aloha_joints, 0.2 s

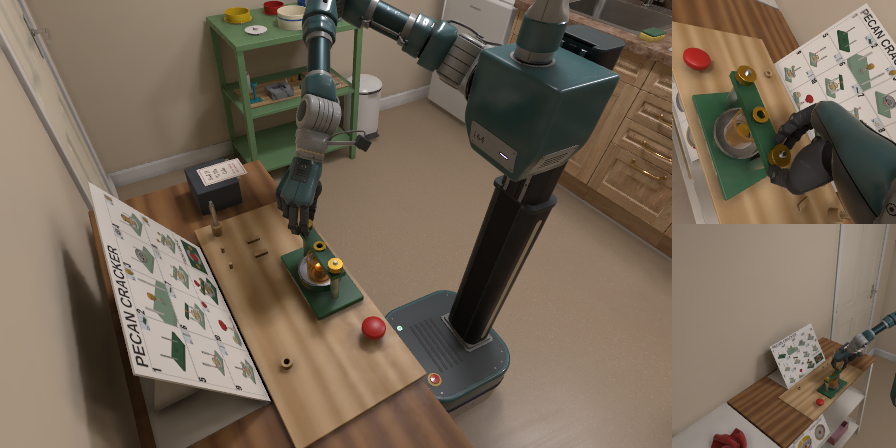R joints 120 44 -133 119 -109 29 -138, 500 -61 132, 2 0 -100, 73 69 1, 27, tips 15 25 124, 24 66 126, 7 67 125, -10 40 66, -21 39 60. Torso joints 719. Base. Camera 728 528 746, -32 -64 -70, -90 44 2
[2.093, 0.762, -2.324, 2.075, -1.894, 0.506, -2.411, 0.28, 0.015, 0.025, 0.124, 0.024, 0.066, 0.126, 0.007, 0.067, 0.125, -0.010, 0.040, 0.066, -0.021, 0.039, 0.060, 0.719, 0.000, 0.000, 0.000]

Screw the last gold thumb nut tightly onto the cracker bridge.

[2.093, 0.762, -2.324, 2.075, -1.894, 0.506, -2.411, 0.23, 0.015, 0.024, 0.124, 0.024, 0.061, 0.126, 0.007, 0.064, 0.125, -0.010, 0.040, 0.066, -0.021, 0.039, 0.059, 0.719, 0.000, 0.000, 0.000]
